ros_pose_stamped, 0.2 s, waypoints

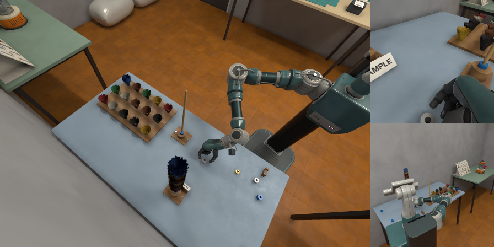R 621 -272 20, 42 19 -89, 43 -90 0, 26, tips 15 18 124, 15 75 125, 6 43 74, -10 40 66, -21 39 59. Base. Camera 938 -173 898, -38 -32 -87, -73 68 6
pose: {position: {x: 0.6213, y: -0.2717, z: 0.0201}, orientation: {x: -0.948, y: -0.213, z: -0.231, w: 0.049}}
gripper: {position: 0.0260}
thumb: {thumb_x: 0.0151, thumb_y: 0.0183, thumb_z: 0.1244}
index: {index_x: 0.0149, index_y: 0.0753, index_z: 0.1255}
middle: {middle_x: 0.0062, middle_y: 0.0432, middle_z: 0.0743}
ring: {ring_x: -0.0096, ring_y: 0.0400, ring_z: 0.0657}
little: {little_x: -0.0208, little_y: 0.0387, little_z: 0.0595}
base: {forward: 0.0000, left: 0.0000, turn_left: 0.000}

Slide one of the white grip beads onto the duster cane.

pose: {position: {x: 0.6218, y: -0.2715, z: 0.0063}, orientation: {x: -0.948, y: -0.214, z: -0.231, w: 0.049}}
thumb: {thumb_x: 0.0150, thumb_y: 0.0185, thumb_z: 0.1244}
index: {index_x: 0.0152, index_y: 0.0752, index_z: 0.1255}
middle: {middle_x: 0.0061, middle_y: 0.0433, middle_z: 0.0745}
little: {little_x: -0.0214, little_y: 0.0387, little_z: 0.0595}
